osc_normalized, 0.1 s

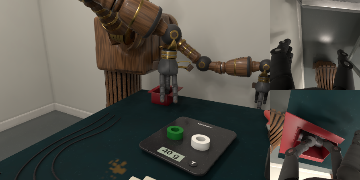R 380 -394 807, -5 -7 -100, 53 -84 4, 11, tips 0 -17 145, 23 103 129, 0 12 147, -23 103 129. L 699 237 605, 0 0 -100, 0 -100 0, 126, tips 0 76 145, 23 -74 147, 0 -74 147, -23 -74 147. Camera 709 -1102 1077, -53 79 -30, 84 55 -3

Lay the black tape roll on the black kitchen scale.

[0.000, 0.000, 0.000, 0.000, 0.000, 0.000, 0.91, 0.000, 0.000, 0.000, 0.000, 0.000, 0.000, 0.000, -0.012, 0.000, 0.000, 0.000, 0.000, 0.000, 0.000, 0.000, 0.000, 0.000, 0.000, -1.00, 0.000, 0.000, 0.000, 0.000, 0.000, 0.000, 0.000, 0.000, 0.000, 0.000, 0.000, 0.000]
